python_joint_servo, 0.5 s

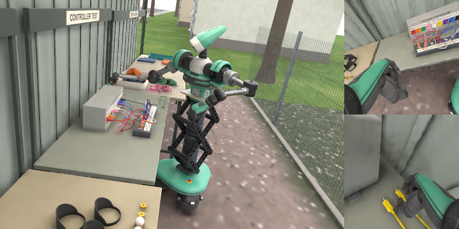R joints 28 40 19 50 53 -60 -22, 515 -594 838, 8 26 -96, 95 -31 0, 14, tips 18 27 107, 17 68 108, 6 44 74, -10 40 66, -21 39 59. L joints 78 80 -74 82 120 -66 -29, 487 406 1041, -16 -25 -95, -86 51 1, 12, tips 17 -28 106, 17 -66 108, 7 -44 74, -9 -40 66, -21 -39 60. Torso joints 313. Base. Camera 1682 1397 1646, -66 -65 -36, -73 67 13
right.servo_j([0.486, 0.707, 0.325, 0.866, 0.927, -1.049, -0.379])
right.gripper.move(0.014)
right.move_thumb(0.018, 0.027, 0.107)
right.move_index(0.017, 0.068, 0.108)
right.move_middle(0.006, 0.044, 0.074)
right.move_ring(-0.010, 0.040, 0.066)
right.move_little(-0.021, 0.039, 0.059)
left.servo_j([1.355, 1.393, -1.285, 1.439, 2.089, -1.154, -0.511])
left.gripper.move(0.012)
left.move_thumb(0.017, -0.028, 0.106)
left.move_index(0.017, -0.066, 0.108)
left.move_middle(0.007, -0.044, 0.074)
left.move_ring(-0.009, -0.040, 0.066)
left.move_little(-0.021, -0.039, 0.060)
torso.move(0.313)
base.move(0.000, 0.000, 0.000)

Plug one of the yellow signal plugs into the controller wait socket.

right.servo_j([0.522, 0.698, 0.313, 0.800, 0.936, -1.022, -0.438])
right.move_middle(0.006, 0.044, 0.073)
left.move_index(0.018, -0.066, 0.107)
left.move_middle(0.007, -0.044, 0.075)
